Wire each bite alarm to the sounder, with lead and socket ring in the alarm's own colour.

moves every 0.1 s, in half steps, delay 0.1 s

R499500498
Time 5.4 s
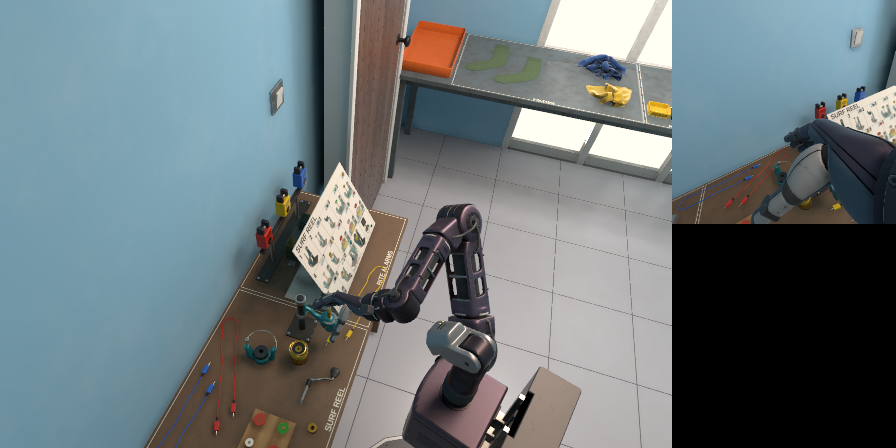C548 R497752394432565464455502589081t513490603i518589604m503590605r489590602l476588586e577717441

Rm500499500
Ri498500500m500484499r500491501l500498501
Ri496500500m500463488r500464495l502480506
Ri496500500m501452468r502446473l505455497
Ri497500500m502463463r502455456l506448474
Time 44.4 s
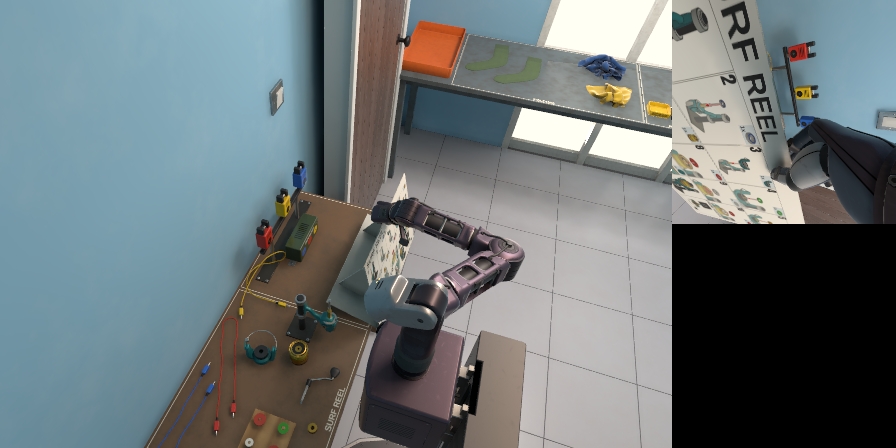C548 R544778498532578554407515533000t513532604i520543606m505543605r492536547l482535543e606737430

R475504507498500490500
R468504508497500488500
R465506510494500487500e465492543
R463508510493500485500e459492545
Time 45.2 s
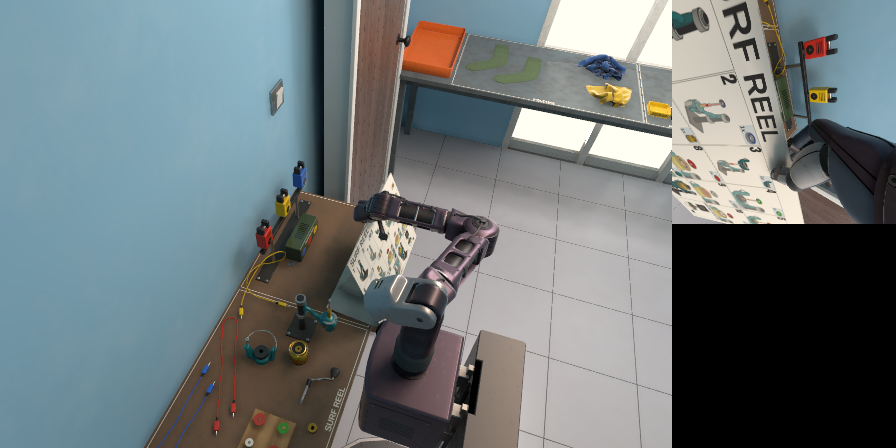C548 R532781502545574549411533532000t513532604i520543606m505544605r492536547l482535543e592733445

R482506504497500493500
R486504502498500495500
R491502500
R495500498
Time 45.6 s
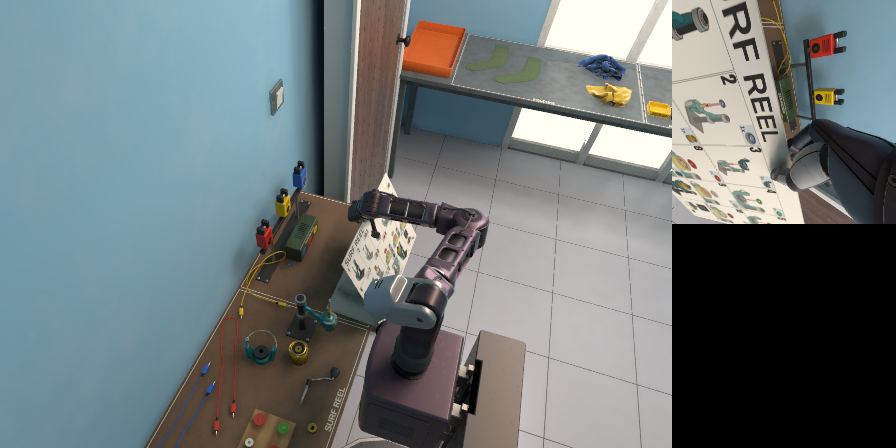C548 R529782503549573548413538531000t513532604i521542606m505543605r492536547l482535543e588731449

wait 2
Rt501512496i498494498m500494497
Rt500504499i499498499m500498499
Rt500499500i500501500m500501500
Rt500497500i501505501m500503500
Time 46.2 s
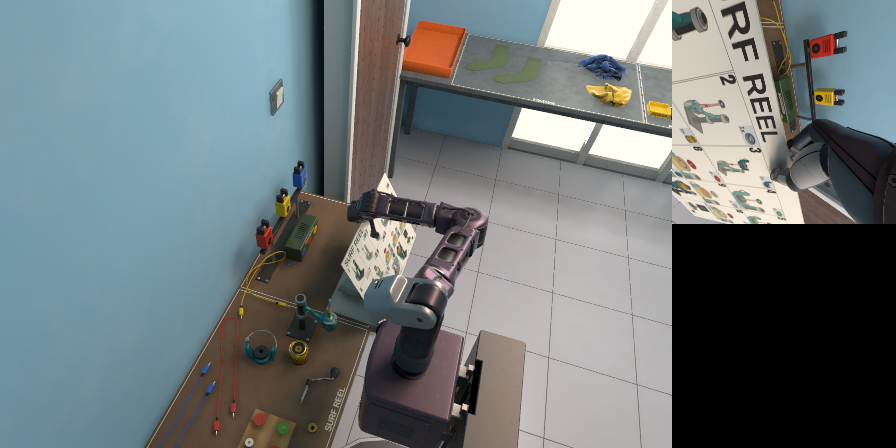C548 R529782503549573548413537531000t512530605i521542606m505544605r492536547l482535543e588731449

Rt500496499i501508501m500506500
Rt500485499i501521500m500516500r500498502l500499503
Rt500487499i499523497r500499502
Rt500492500i499520496r500498505l501498505
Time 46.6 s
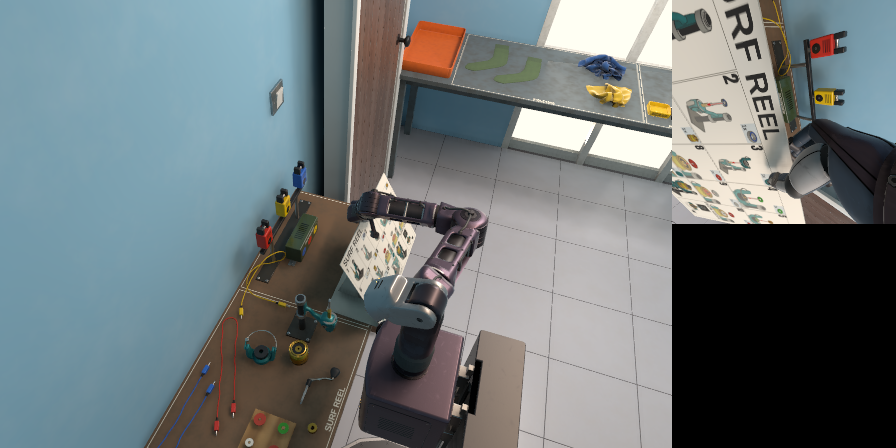C548 R529782503549573548413537531029t512518604i521561605m505558605r492535549l482534545e588731449

Ri499506498r500499503l500500503
Ri499498501l500500503
Rr500500502l500500501
Ri500496501l500500501
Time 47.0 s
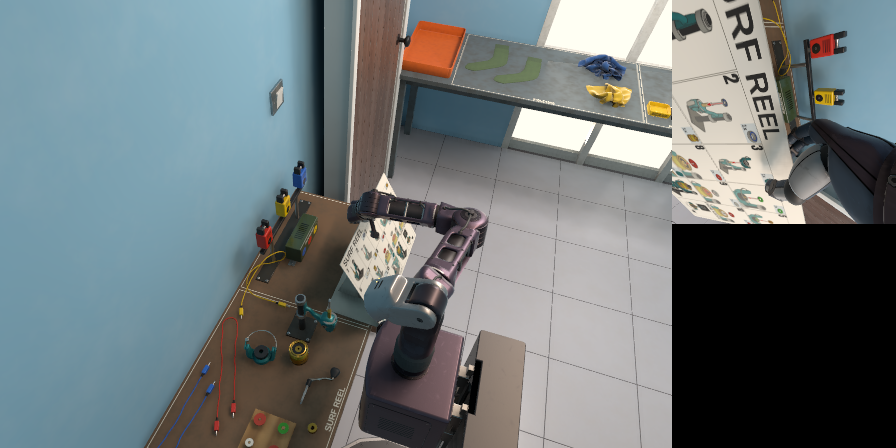C548 R529782503549573548413537531031t512518604i520563605m505560605r492534552l482534548e588731449

R498498496l500500501
R492490493r500500502
R487482486
R481474482r500500502l501499501
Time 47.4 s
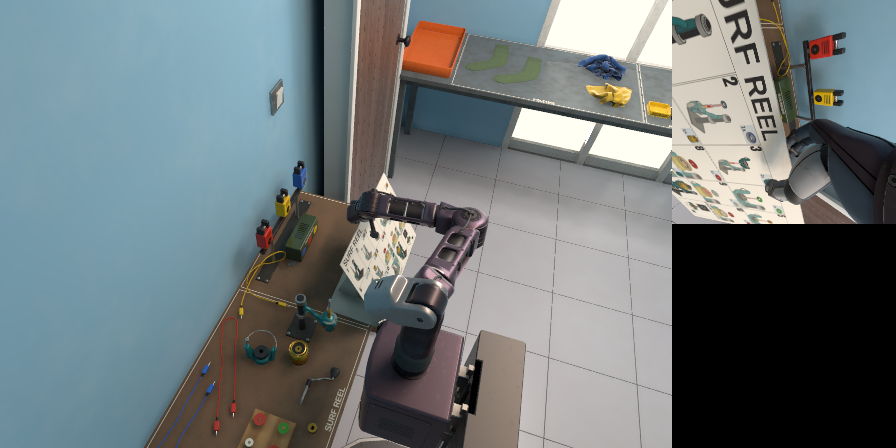C548 R528780502548573548413537531030t512518604i520561605m505560605r492534554l482534549e587731449

R479470479
R479470479e493482508
R483474482e494478507
R488484488
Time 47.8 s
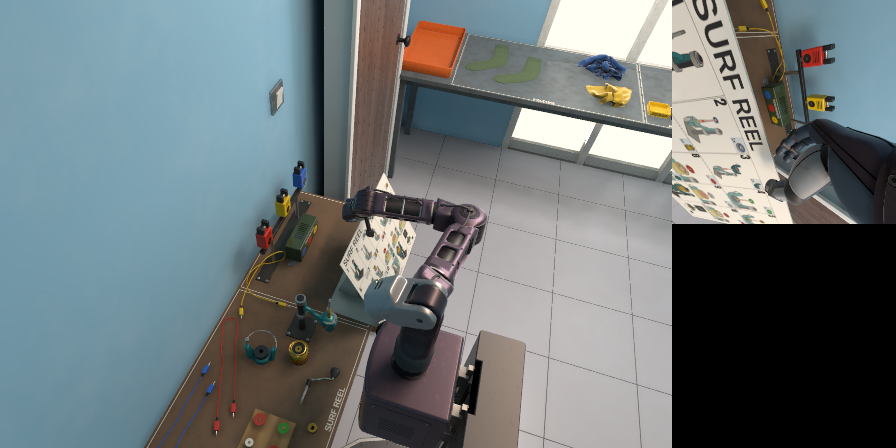C548 R524775498548573548413537531030t512518604i520560605m505560605r492534555l482533550e586728450

hold
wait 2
Rt500499500i499502500
Rt500493501i499509501m499493497
Rt500483501i496519501m499482483
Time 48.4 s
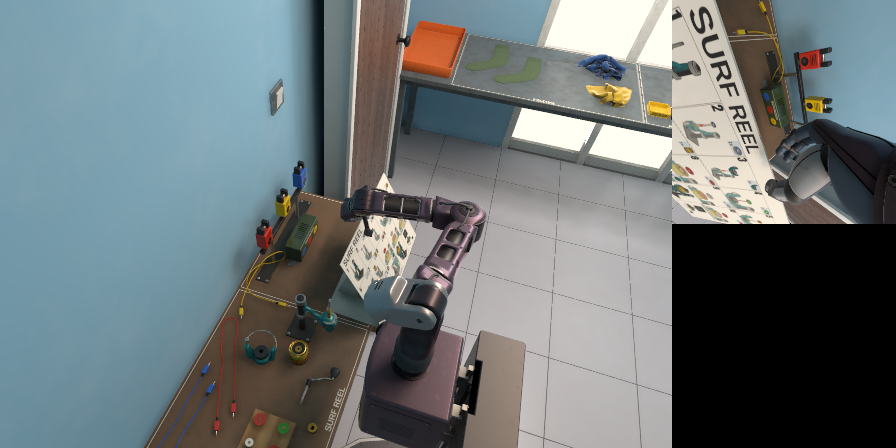C548 R523774498548573548413537531032t512517605i520563606m505559604r492534555l482533550e585727451

Rt500476500i494524499m500476466
Rt500478498i495520497m501483465
Ri496511497
Rm501500489
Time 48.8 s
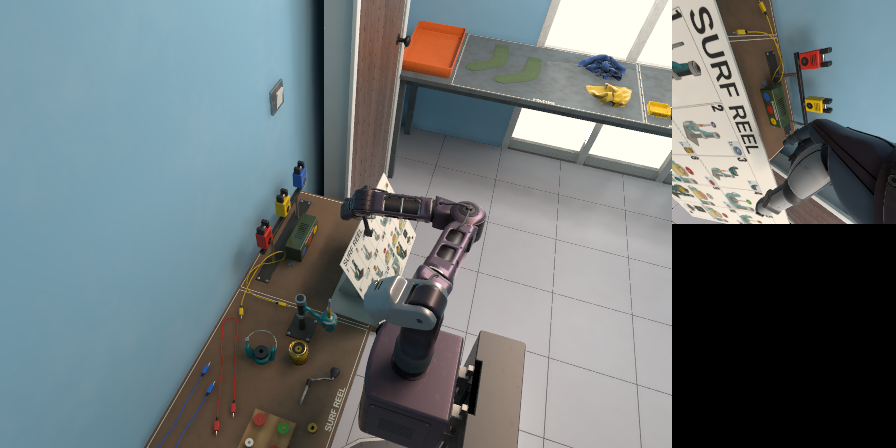C548 R524774498548573548413537531056t512493604i514587605m505536570r492534555l482533550e585727451

Rm500501495
hold
hold
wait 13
R502494495498504505500t501511501i500493501
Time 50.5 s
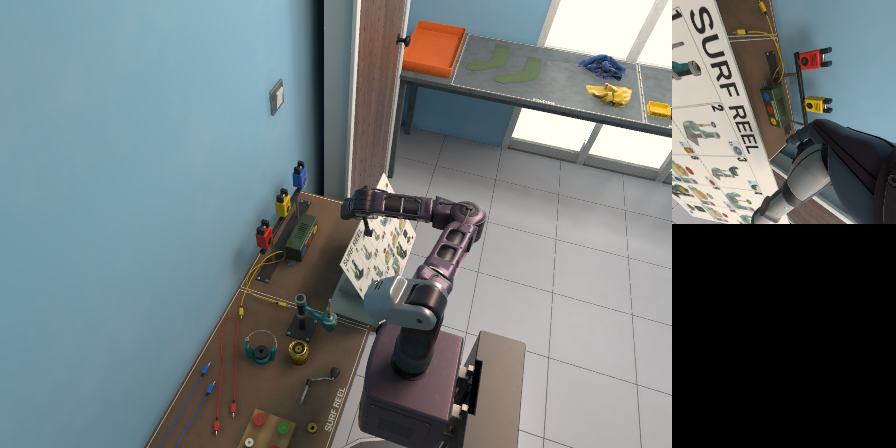C548 R524774498548573548413537531060t512490603i513588604m505537563r492534555l482533550e585727451

R507488492494506511500t501516501i500488501
R513484490490510516500t500515501i500488501e522492486
R515482489487512519500t500511500i500493499e524484485
R518482485486516522500t500513500i500493499e527482481
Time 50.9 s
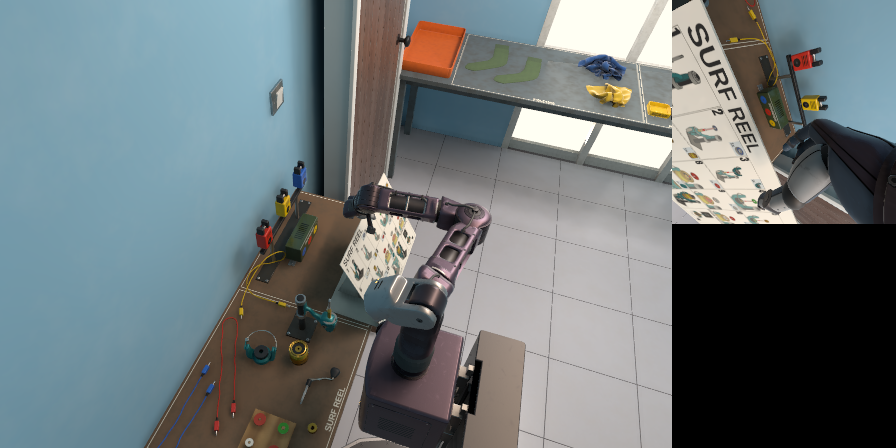C548 R526771496543581540411530535037t513506605i513574606m505537563r492534555l482533550e590726448

R518480483484518523500t500513500i500490500e531490477
R522480481482520524500t500511500i500489500e532490474
R524482480480522523500i500488500e530494475
R526484479481522520500t500502499i500496499m500500499
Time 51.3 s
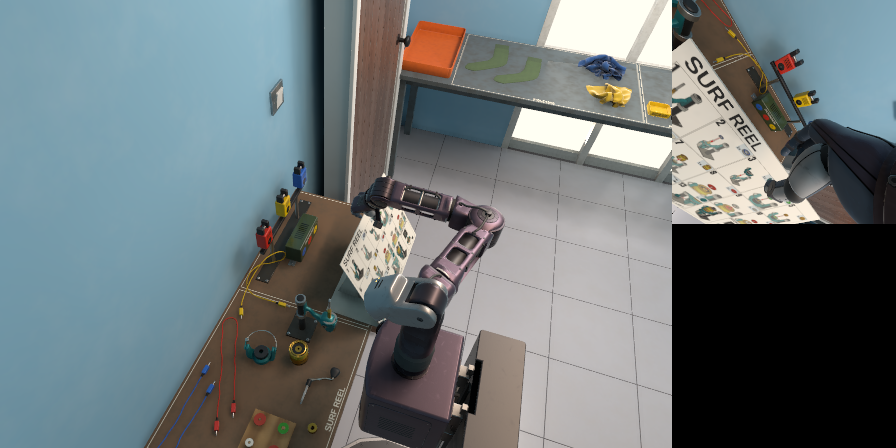C548 R530768492533591523413520544019t513519605i513563606m505537563r492534555l482533550e596724443

R526488479480522518500t500502500i500495500e525496478
R525492478480526518500t500504499i500495499e526488475
R527494477481526515500t500501500i500498500e524488476
R527496477481528511500t500505499i500495499
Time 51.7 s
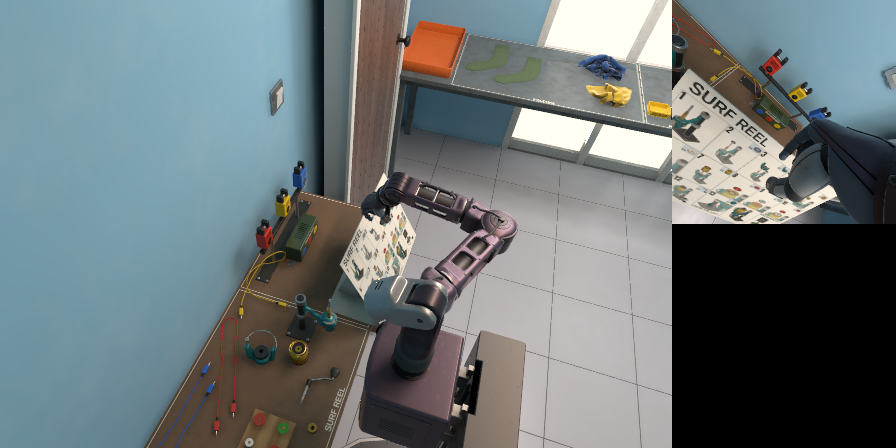C548 R536766487523597505419517557013t513522604i513557605m505537562r492534555l482533550e601722437

R527498477482528508500t500499500i500501500m500500501
R525502478481530507500e515480480
R526504479483530506500e517478479
R527504481483532506500e513474481
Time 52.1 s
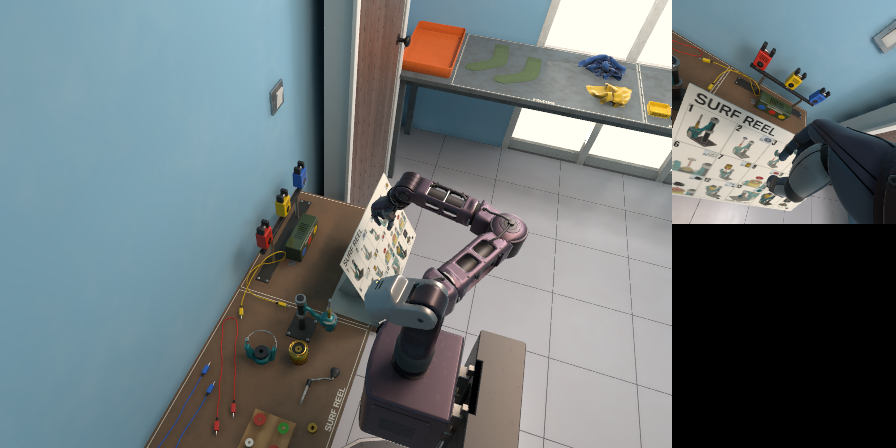C548 R542766482517598487432521570014t513521604i513558605m505537563r492534555l482533550e605719433

R523504483485532505500e509472485
R523504487484532503500
R522502490486532502500
R521502493486532504500
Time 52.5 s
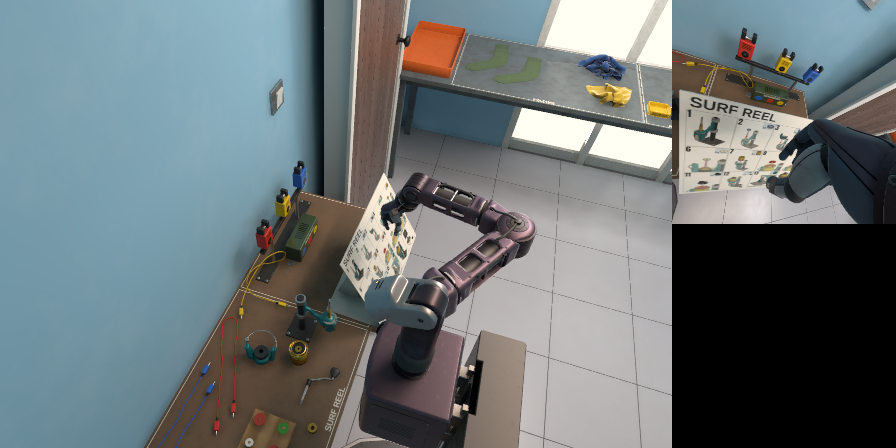C548 R547767479509596473449528581014t513521604i513558605m505537563r492534555l482533550e607715430

R518500496486532504500
R515500500487530506500
R512498501489526505500e502486495
R511496504491522504500e500478496
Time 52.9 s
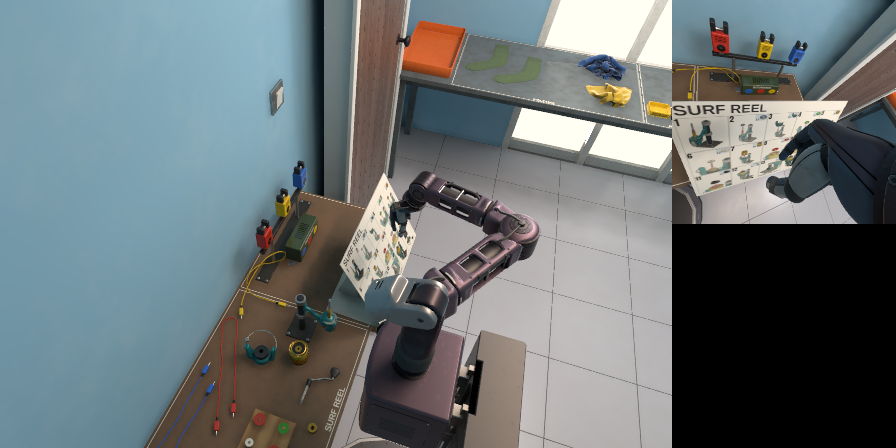C548 R551767479498593463468535588014t513521604i513558605m505537563r492534555l482533550e608714428

R509494505491520504500e499484498
R504494505494516505500e498494501
R502496504495512504500
R501498502496508502500
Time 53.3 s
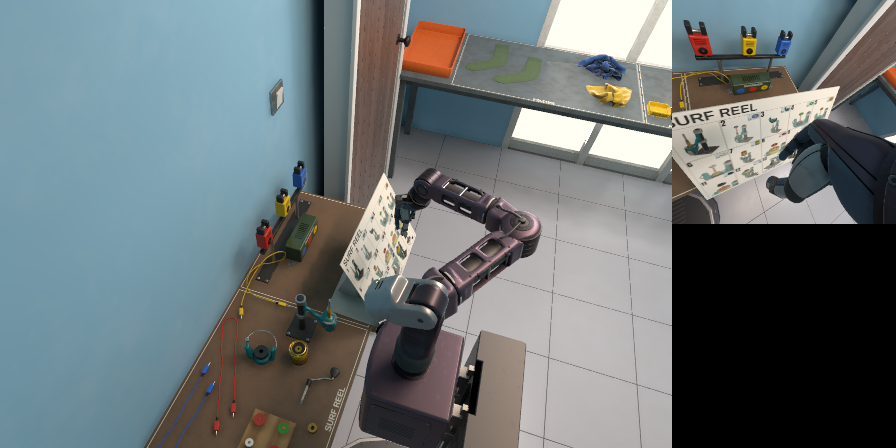C548 R552766480491591459476538589014t513521604i513558605m505537563r492534555l482533550e608711427

R500498500
R497498499500500500500
hold
hold
B500499506
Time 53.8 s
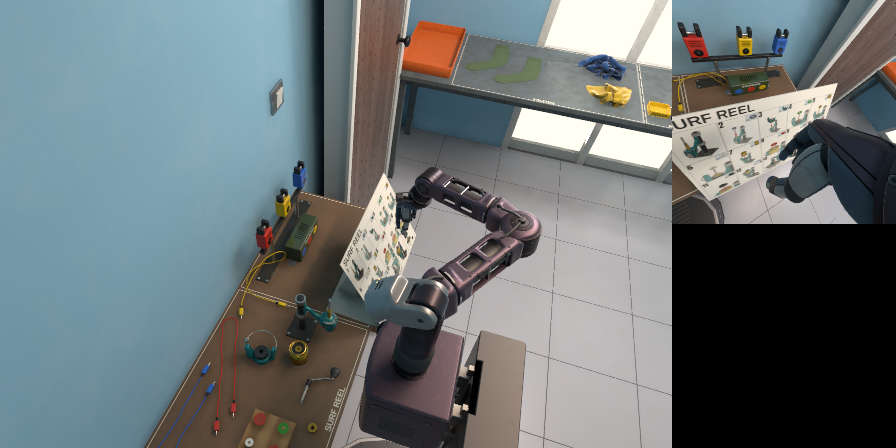C548 R552766480490590459477538589014t513521604i513558605m505537563r492534555l482533550e608711427

B499498516
B499497528
B498497538
B498495547
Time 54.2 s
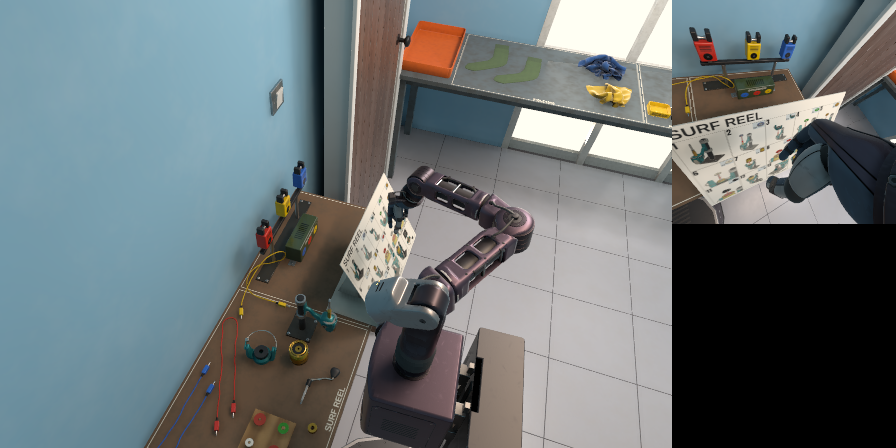C548 R543766481493590458470538587014t513521604i513558605m505537563r492534555l482533550e602711432

B497494557
B497493564
B497493572
B497492576
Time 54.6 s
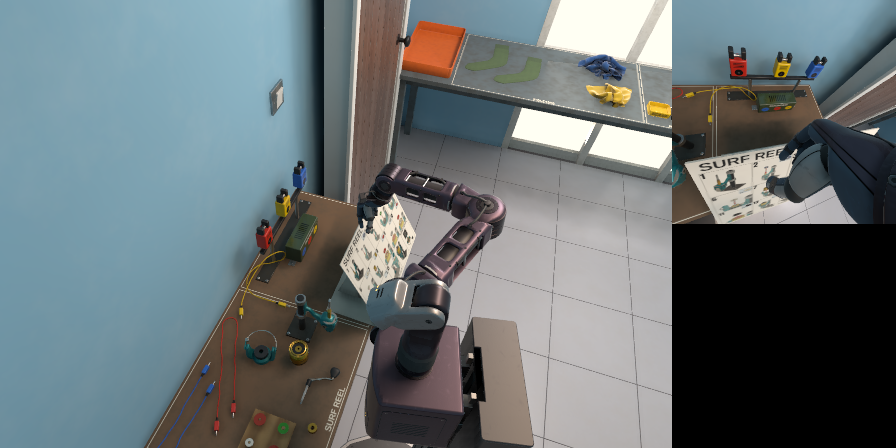C548 R519766480501590457454538580014t513521604i513558605m505537563r492534555l482533550e586711444

B497492578
B497492579
B497492580
B497492578
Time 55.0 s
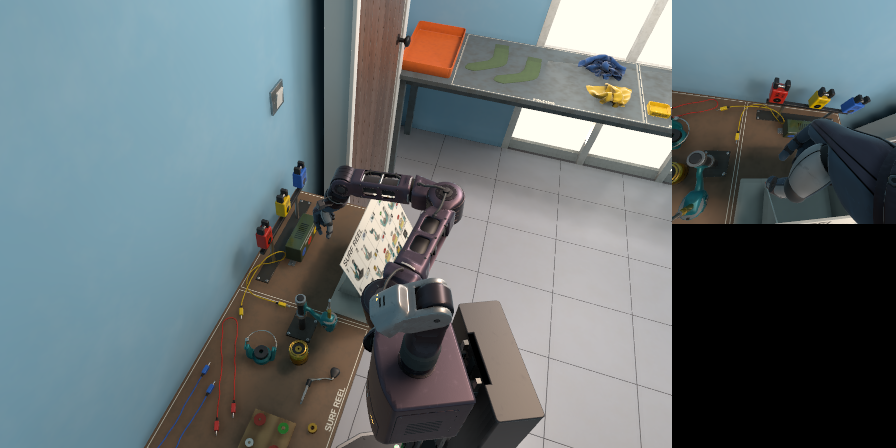C548 R489766472511590459437538567014t513521604i513558605m505537563r492534555l482533550e564711453

B497492575
B497493568
B497493562
B498494553
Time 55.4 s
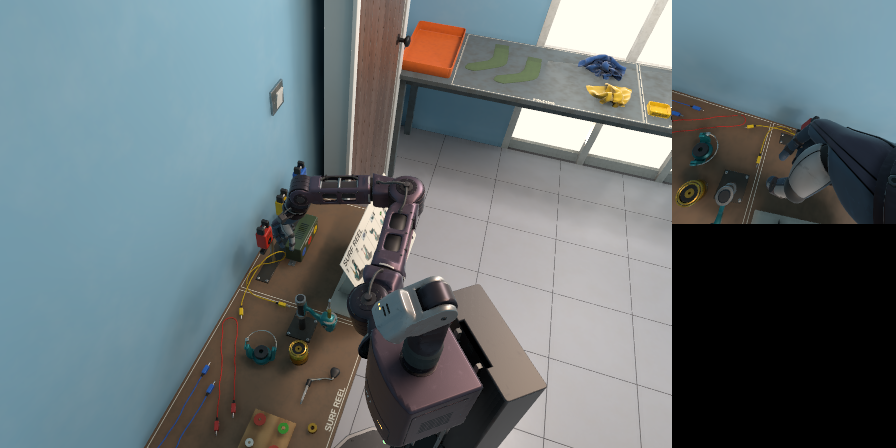C548 R463766459520590462423538551014t513521604i513558605m505537563r492534555l482533550e542711456

B498495545
B499497534
B499498523
B500499512
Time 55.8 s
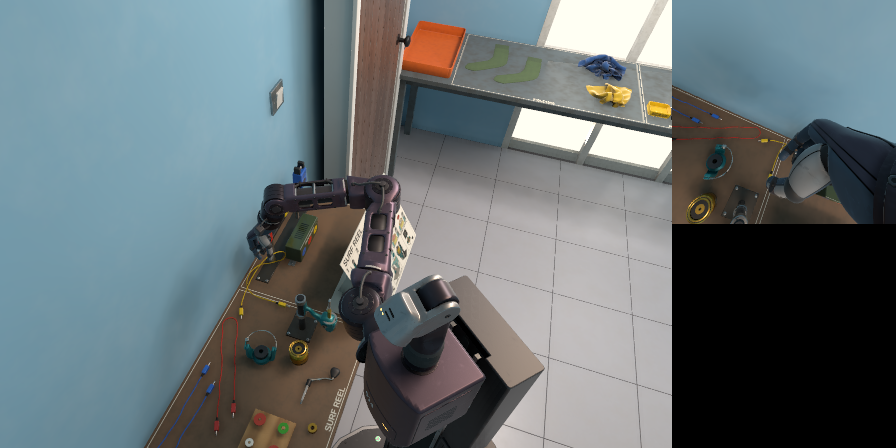C548 R454766451523590464419538544014t513521604i513558605m505537563r492534555l482533550e531711456

hold
hold
R499502498
R500510500500506496500
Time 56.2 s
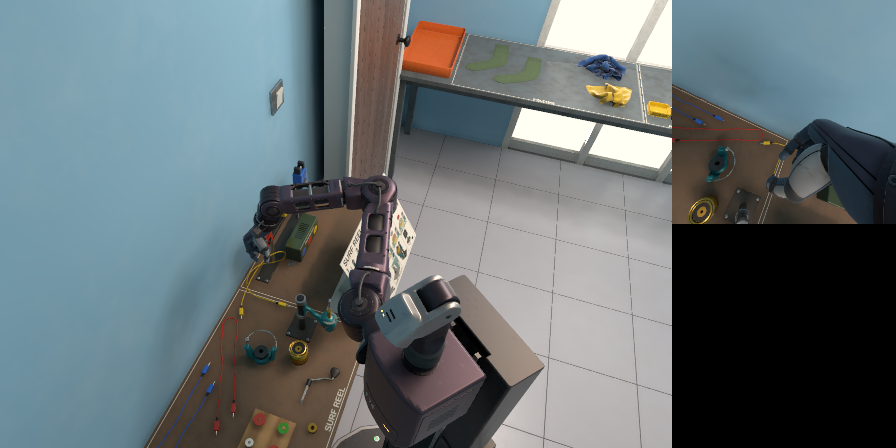C548 R454766451523591464419538544014t513521604i513558605m505537563r492534555l482533550e530711456

R502520504500514491500
R503530507501520488500
R505538511502524486500
R507546515505528482500
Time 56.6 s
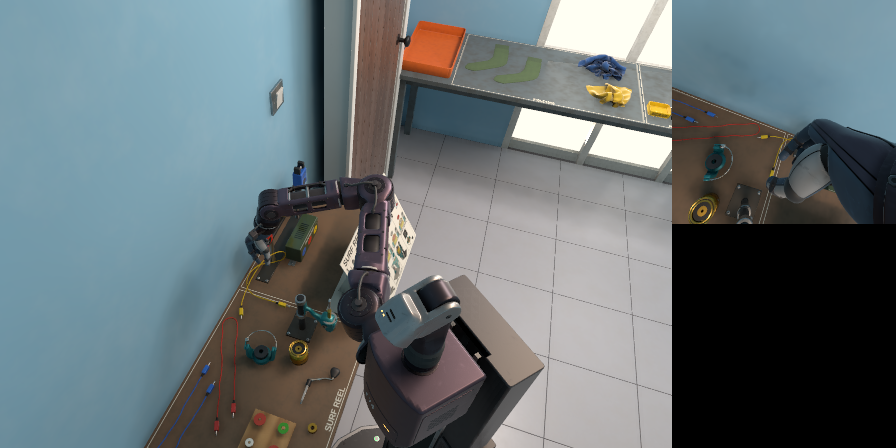C548 R455772453526589462428544554014t513521604i513558605m505537563r492534555l482533550e527710457

R507552516506530480500
R507558516506532480500
R507560516506532480500
R510564517511530480500
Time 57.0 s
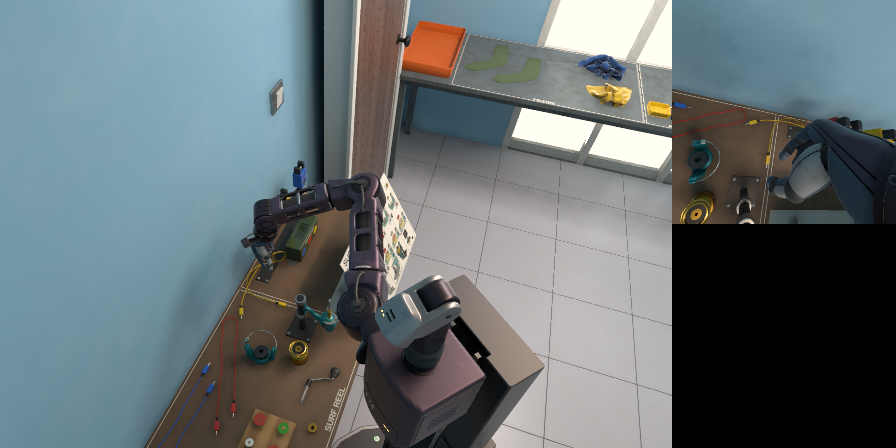C548 R456784457530586459450551570014t513521604i513558605m505537563r492534555l482533550e520710457

R510566517511530482500e453516502
R508568518513530481500e450520501
R507566516514530483500e445522499
R507568515516530482500e441524496
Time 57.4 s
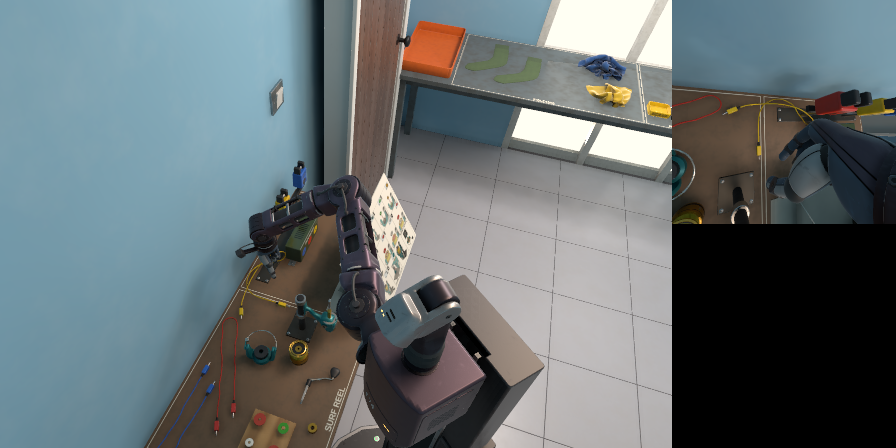C548 R458798461532585459473550583014t513521604i513558605m505537563r492534555l482533550e510713457

R504564514518528483500e435524492
R502560510520528482500e433524489
R501558506521528484500
R502556504521526484500
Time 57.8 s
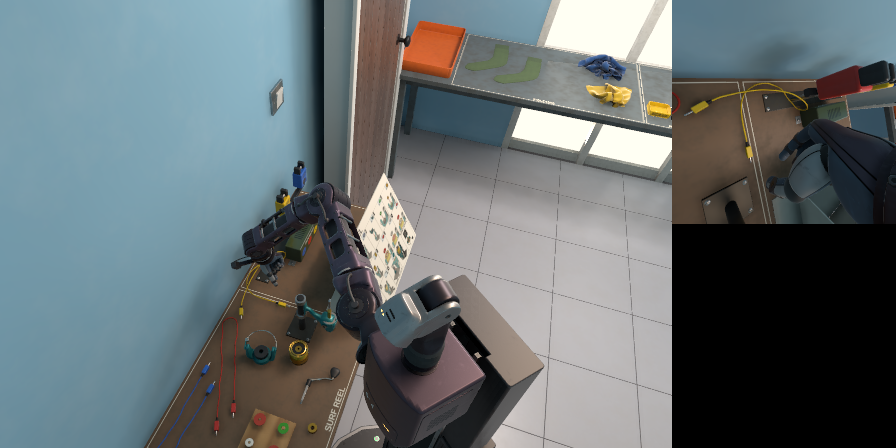C548 R459812464535586463498540592014t513521604i513558605m505537563r492534555l482533550e496719455

R501552502523524483500
R502548499525524482500
R500544496525522482500
R502540495523518483500
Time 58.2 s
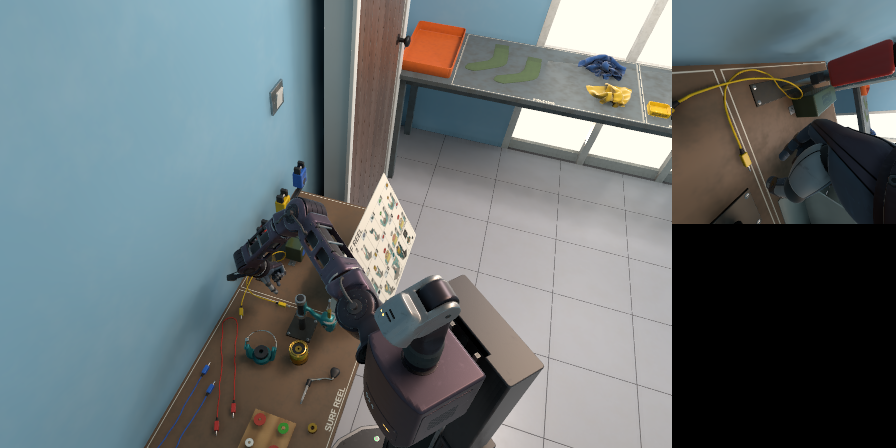C548 R460822465540587471518523596014t513521604i513558605m505537563r492534555l482533550e482726449

R501534493521516484500
R501528493519514485500
R503524492518510485500
R504518494515508489500
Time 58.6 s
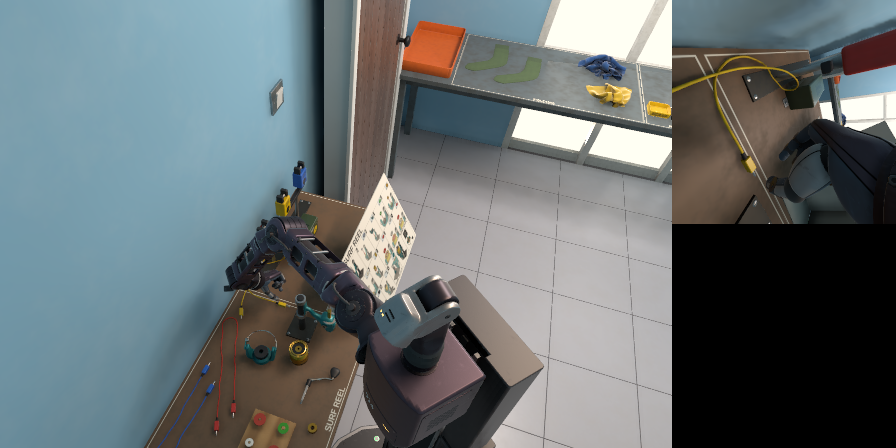C548 R460829464548585479529507595014t513521604i513558605m505537563r492534555l482533550e472734442

R502514495512506492500
R503508497508504494500
hold
hold
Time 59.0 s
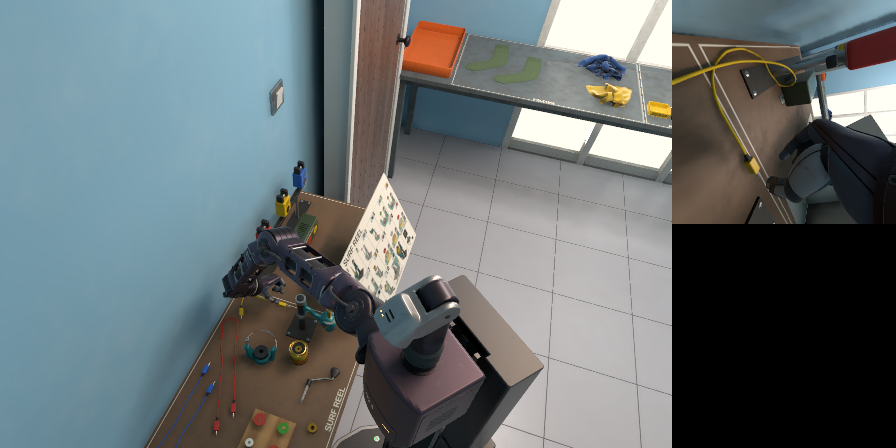C548 R461831464551584483532500595014t513521604i513558605m505537563r492534555l482533550e469737439

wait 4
R498498496
hold
hold
hold
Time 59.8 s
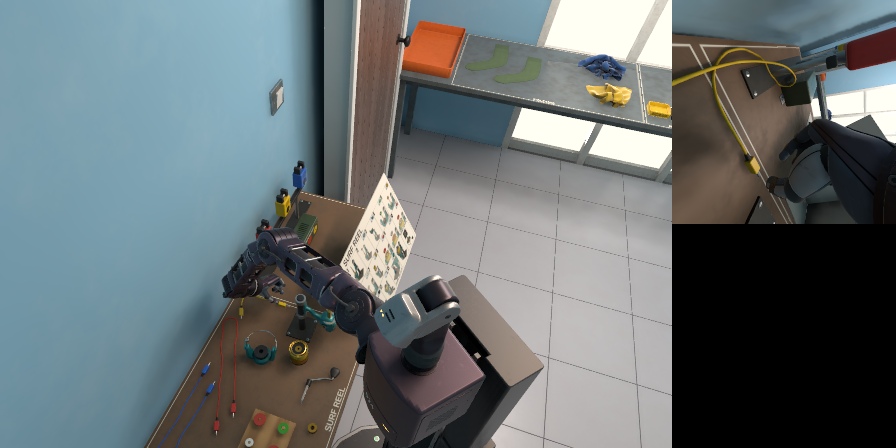C548 R460831464551584483532500595014t513521604i513558605m505537563r492534555l482533550e468737439

R499510498
R499524498
R499532498
R499532498
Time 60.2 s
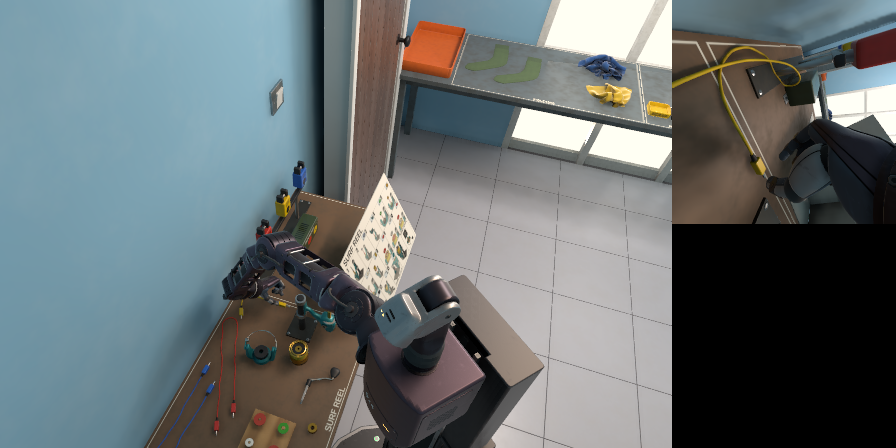C548 R460835464551584482532500595014t513521604i513558605m505537563r492534555l482533550e467741436

R499530498
R501526497501498502500
R501520497
R502514499
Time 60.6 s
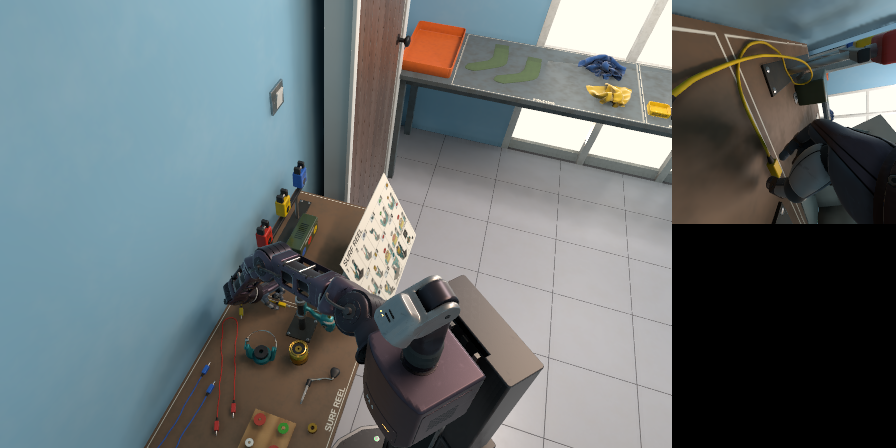C548 R460841464551584483532500595014t513521604i513558605m505537563r492534555l482533550e466747433

R501508497500500500500
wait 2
Rt500503500i500498500
Rt500507499i500493499m500500497r500500498l500500498
Rt500508499
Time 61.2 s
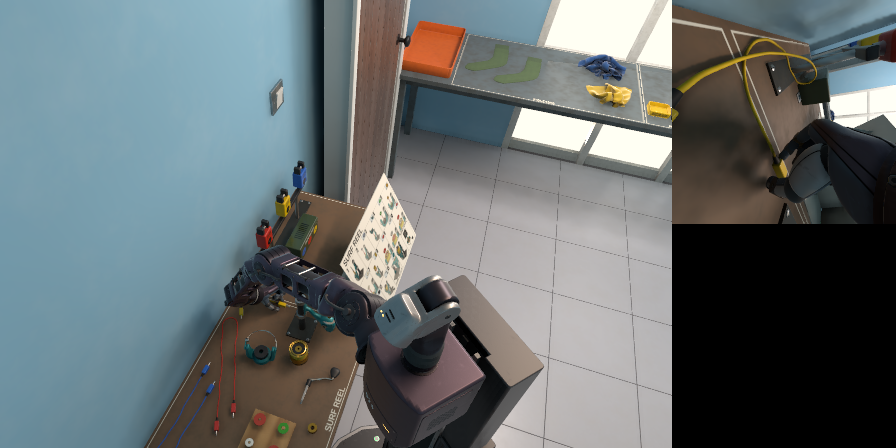C548 R460842464551584483532500595011t513523604i513556605m505537562r492534555l482533550e465748432

Rt501507498i501493498r500500497
Rt501507498i501493498m500500497l501500498
Rt500499501i500500501m500500503r500500502l500500502
Ri499502501m500500503
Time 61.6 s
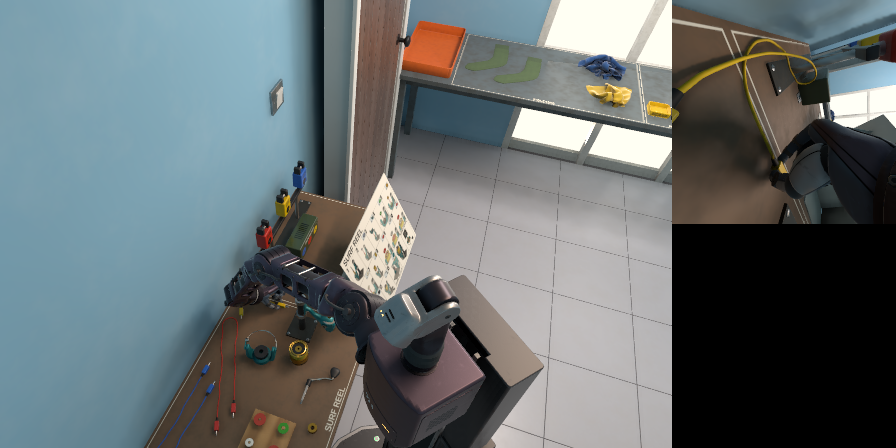C548 R460842464551584483532500595003t513529603i514551604m505537559r492534553l483533548e465748432

Rt500503499i500497499m500500501r500500501l500500501
R502496499499494498500t500508498i501492498m500500497r500500497l500500498
R504496498499488498500t500506498i501494498m500500497r500500497l501500498
R505494496497482497500i501495499m500500497l501500498
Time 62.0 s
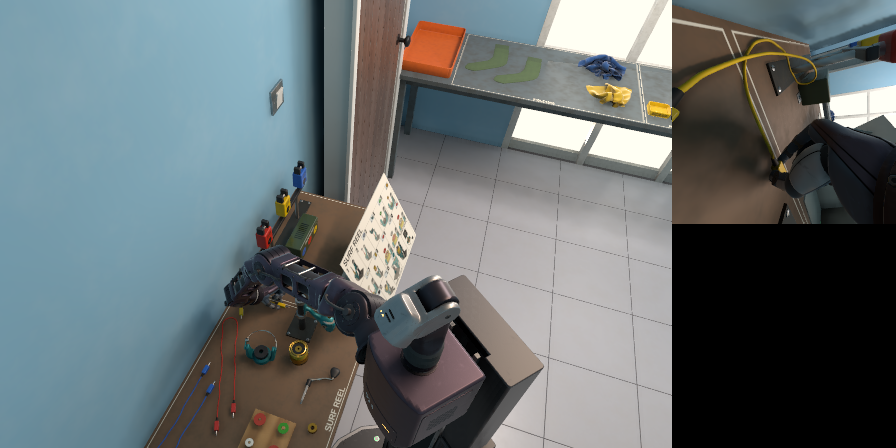C548 R460842464552584484529500596002t513529603i513550604m505537559r492534553l482533548e465747432

R506494495495476498500t501506499i501495499m500500497r500500498l501500498
R506492495492470497500i501494499
R506490495492468497500i501493498m500500497r499500498l500500498
R507488492489466496500t501508498i501492497r499500498l500500498
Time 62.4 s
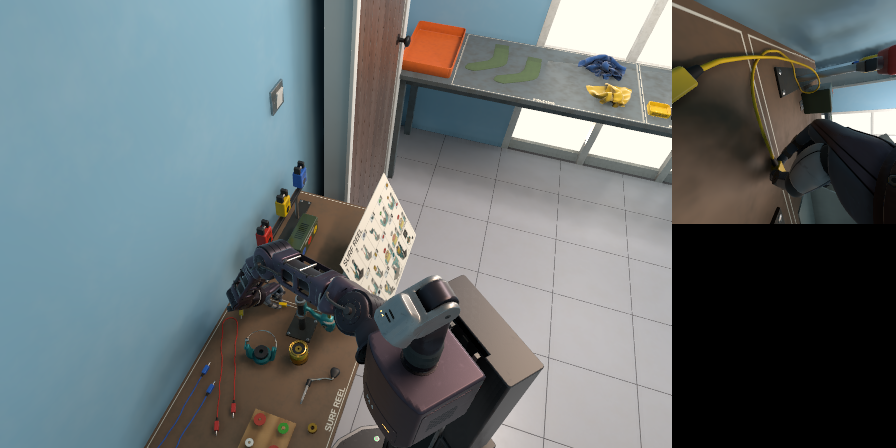C548 R461841464556582490511504599002t513530604i514550605m505537556r492534551l483533546e467743435

R509488491488466497500t501509497i501491497m500500498r500500498
R508488488488464499500m500500498r500501498l500501498
R509486485488464499500t501510497i501491497m500501498
R507486481491464500500
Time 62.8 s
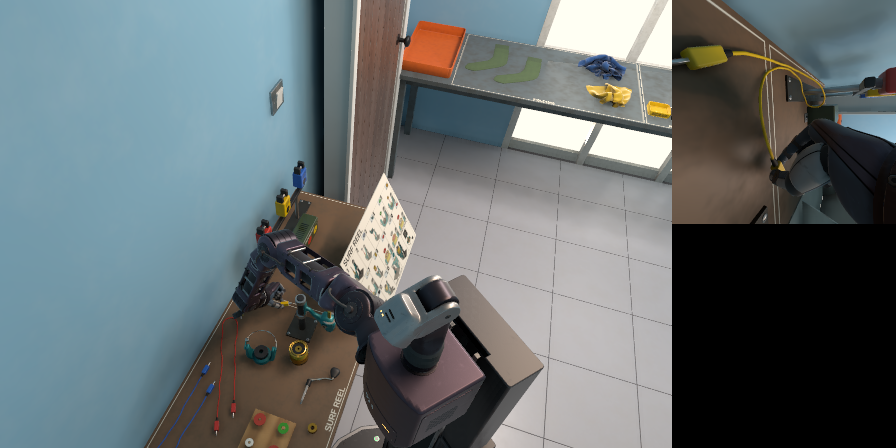C548 R462838462559581499486512598001t513530604i513550605m506537554r492534549l482533544e470737440

R506486480493464499500i502490497r500501499l500501499
R505488478495466498500t501510496i502489496
R504488480497470497500t501511496
R504490480498474496500i501488496r499501499l500501500
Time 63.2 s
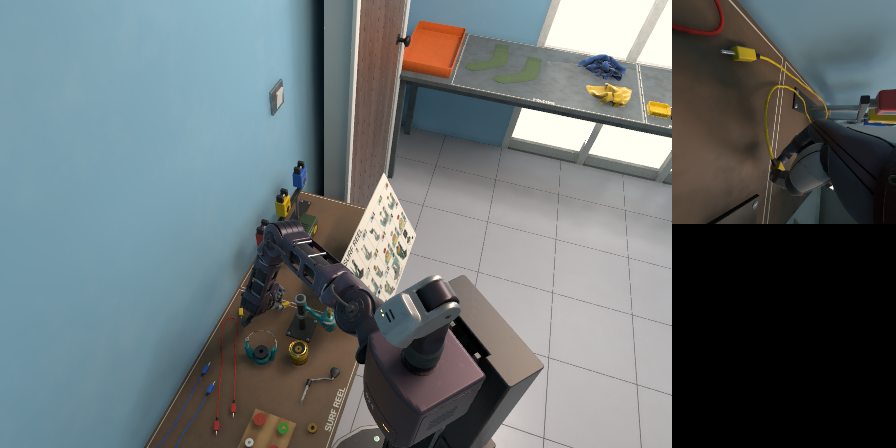C548 R464836458559580511460518590001t513530604i514550605m506538553r492535547l482535543e473733443

R502492481501476497500t501512496
R501494484501480497500
R502494486501486497500i502487495
R502496490502492499500t501513496
